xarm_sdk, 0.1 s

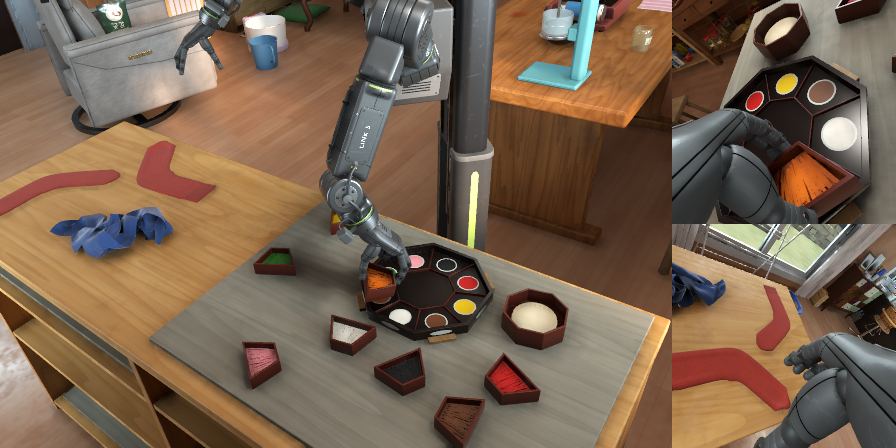R 565 -60 1135, 0 0 -100, 100 0 0, 81, tips 13 -10 103, 18 89 104, 3 90 105, -11 90 102, -24 88 86. L 209 576 924, 19 5 -98, 98 -5 19, 52, tips 13 -5 105, 20 -69 105, 6 -69 105, -8 -34 51, -17 -33 47. Base. Camera 312 1418 1681, -3 -80 -59, -99 10 -9
right.set_servo_cartesian([565.2, -59.5, 1134.9, -179.9, 0.1, 90.0])
right.set_gripper_position(850)
right.move_thumb(12.5, -10.3, 103.3)
right.move_index(17.7, 89.0, 104.3)
right.move_middle(3.3, 89.6, 105.3)
right.move_ring(-10.5, 89.9, 102.2)
right.move_little(-23.7, 87.8, 85.8)
left.set_servo_cartesian([208.8, 575.6, 923.9, 169.0, -3.4, 87.7])
left.set_gripper_position(550)
left.move_thumb(12.6, -4.5, 104.7)
left.move_index(19.8, -69.1, 105.2)
left.move_middle(5.6, -69.4, 105.0)
left.move_ring(-7.9, -34.0, 51.3)
left.move_little(-17.1, -33.1, 46.9)
base.move(0.0, 0.0, 0.0)

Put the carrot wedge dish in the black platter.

right.set_servo_cartesian([565.4, -59.4, 1134.8, -179.9, 0.1, 90.0])
left.set_servo_cartesian([208.5, 573.6, 934.6, 177.9, -2.0, 90.9])
left.set_gripper_position(391)
left.move_thumb(13.8, -22.1, 103.7)
left.move_index(19.6, -60.4, 104.3)
left.move_middle(5.3, -61.0, 103.3)
left.move_ring(-7.9, -34.0, 49.7)
left.move_little(-17.2, -33.1, 45.7)
